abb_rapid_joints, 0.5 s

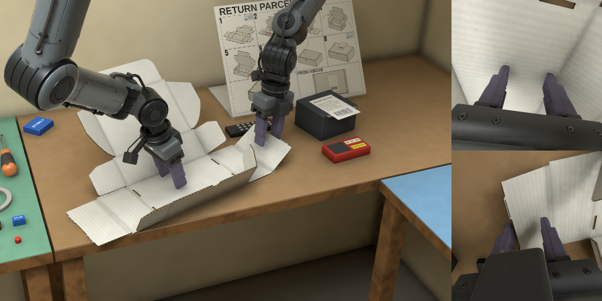R joints 29 54 -104 100 -20 -35 -64, 170 -254 44, 0 11 -99, 6 99 11, 42. L joints 14 22 -75 79 -31 -41 9, 219 7 18, -1 -28 -96, 100 -6 0, 52. Torso joints 686. Base. Camera -847 821 917, 63 -58 -53, -67 -74 2
T_ROB_R: MoveAbsJ [29.3,53.8,-104.4,100.0,-19.8,-34.9,-64.0], vmax, fine, tool0;
T_ROB_R: g_MoveTo 42.0;
T_ROB_L: MoveAbsJ [13.7,21.7,-75.4,79.5,-30.5,-40.8,9.4], vmax, fine, tool0;
T_ROB_L: g_MoveTo 52.3;
Set_torso [686.4];
Set_base [0.0,0.0,0.0];

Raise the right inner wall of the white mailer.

T_ROB_R: MoveAbsJ [29.6,51.6,-102.9,103.4,-23.5,-39.6,-60.2], vmax, fine, tool0;
T_ROB_R: g_MoveTo 0.0;
T_ROB_L: MoveAbsJ [13.4,21.5,-76.0,78.4,-29.2,-40.1,8.8], vmax, fine, tool0;
T_ROB_L: g_MoveTo 52.4;
Set_base [-0.1,0.0,0.0];
